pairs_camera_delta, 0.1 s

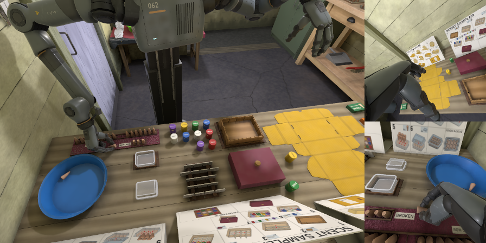R -332 114 802, 48 38 79, -12 92 -37, 1, tips 16 33 124, 24 58 125, 6 44 70, -13 41 63. L 443 -280 636, 1 63 78, -50 -67 55, 96, tips 17 13 122, 29 -106 123, 6 -107 125, -18 -107 121. Base. Camera 1551, -1 -62 -78

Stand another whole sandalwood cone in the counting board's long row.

R: position x=+3 y=-27 z=-11 rotation rx=-2.3 ry=-7.9 rz=+3.3 grip=-1 thumb thumb_x=+1 thumb_y=+5 thumb_z=-1 index index_x=+0 index_y=-4 index_z=-1 middle middle_x=+0 middle_y=+0 middle_z=+1 ring ring_x=+0 ring_y=+0 ring_z=+0 | L: position x=+0 y=+0 z=+0 | base forward=+0 left=+0 turn_left=+0.0
